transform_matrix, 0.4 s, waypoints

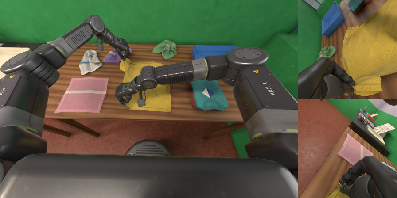R 348 140 71, 0 14 -99, 3 99 14, 0, tips 15 38 125, 25 50 125, 6 50 126, -10 43 56, -22 42 51. L 635 174 123, 17 9 -98, -18 98 6, 0, tips 14 -40 126, 24 -49 125, 6 -52 127, -10 -43 56, -22 -42 51. Base. Camera 82 3 566, 50 1 -87, 2 -100 0
right matrix: -1.000 0.025 -0.003 0.348 0.024 0.990 0.139 0.140 0.007 0.139 -0.990 0.071; gripper: 0.000; thumb: 0.015 0.038 0.125; index: 0.025 0.050 0.125; middle: 0.006 0.050 0.126; ring: -0.010 0.043 0.056; little: -0.022 0.042 0.051
left matrix: -0.968 -0.181 0.171 0.635 -0.168 0.982 0.089 0.174 -0.184 0.057 -0.981 0.123; gripper: 0.000; thumb: 0.014 -0.040 0.126; index: 0.024 -0.049 0.125; middle: 0.006 -0.052 0.127; ring: -0.010 -0.043 0.056; little: -0.022 -0.042 0.051
base: 0.000 0.000 0.000

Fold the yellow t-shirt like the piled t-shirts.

right matrix: -1.000 0.026 -0.004 0.348 0.025 0.976 0.216 0.117 0.010 0.216 -0.976 0.079; thumb: 0.019 0.076 0.105; index: 0.018 0.032 0.117; middle: 0.004 0.031 0.115; ring: -0.011 0.043 0.056; little: -0.021 0.041 0.051
left matrix: -0.971 -0.048 0.234 0.635 0.004 0.976 0.216 0.124 -0.239 0.210 -0.948 0.142; thumb: 0.019 -0.083 0.104; index: 0.018 -0.030 0.117; middle: 0.004 -0.031 0.115; little: -0.021 -0.041 0.051
